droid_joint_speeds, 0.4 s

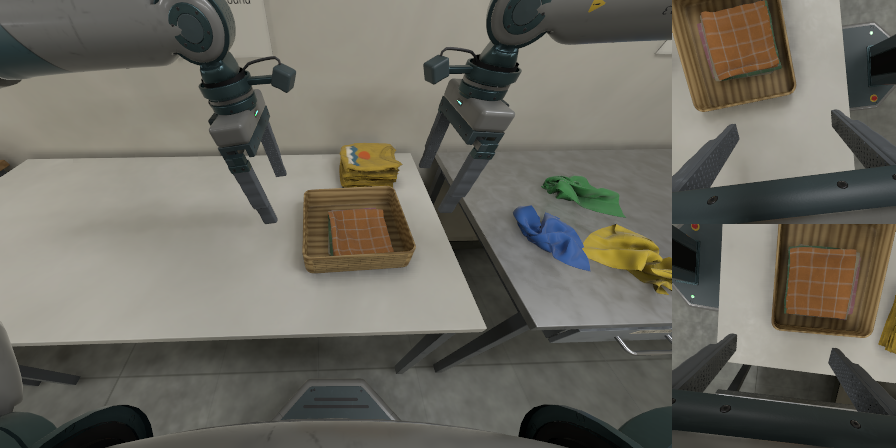R joints 129 44 -113 117 -61 80 -25, 501 -201 282, 0 7 -100, 100 2 0, 128. L joints 114 39 -93 120 113 -83 -8, 484 121 272, 0 -14 -99, -100 -2 0, 128. Torso joints 654. Base. Head 0 49. Camera 133 0 576, 66 0 -75, 0 -100 0

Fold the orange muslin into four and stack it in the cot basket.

done
